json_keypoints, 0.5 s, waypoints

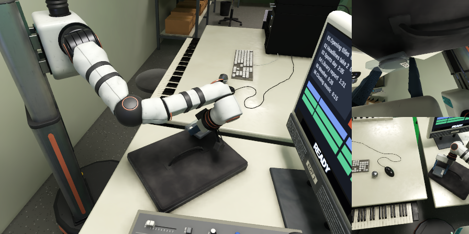R 338 -389 83, -13 61 -78, -98 -21 0, 79. Camera -50 -908 641, 41 68 -61, 86 -52 0
{"arm": {"points": [353.6, -462.0, 177.1, 386.4, -378.9, 83.0, 289.8, -399.7, 82.9]}}

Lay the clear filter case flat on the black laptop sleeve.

{"arm": {"points": [352.9, -461.8, 148.6, 383.3, -379.6, 54.3, 292.3, -399.2, 53.9]}}
